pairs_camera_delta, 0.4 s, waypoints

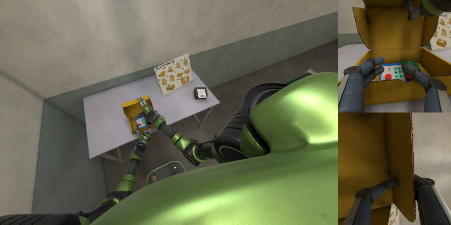R -232 -101 905, -56 -76 32, 4 -41 -91, 0, tips 0 -4 140, 12 11 145, -12 9 144. L -229 106 959, -31 -76 57, 95 -20 25, 45, tips 0 32 146, 12 -30 147, -12 -30 147. Base. Camera 972, 0 -50 -87

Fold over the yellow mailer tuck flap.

R: position x=-1 y=+8 z=+9 rotation rx=+6.0 ry=-2.4 rz=+1.3 thumb thumb_x=+0 thumb_y=+2 thumb_z=+0 index index_x=+0 index_y=-10 index_z=-5 middle middle_x=+0 middle_y=-8 middle_z=-4 | L: position x=-1 y=+11 z=+11 rotation rx=-0.7 ry=-1.3 rz=+0.4 grip=+8 thumb thumb_x=+0 thumb_y=+8 thumb_z=+1 index index_x=+0 index_y=+0 index_z=+0 middle middle_x=+0 middle_y=+1 middle_z=+0 | base forward=+0 left=+0 turn_left=+0.0
